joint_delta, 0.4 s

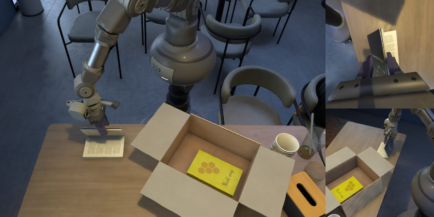R joints -10 59 -14 93 38 39 15, 541 48 854, -7 18 -98, 70 71 9, 41. Torso joints 204. Camera 861 653 1723, -49 -44 -75, -69 72 3

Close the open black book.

R388662383224399733744499
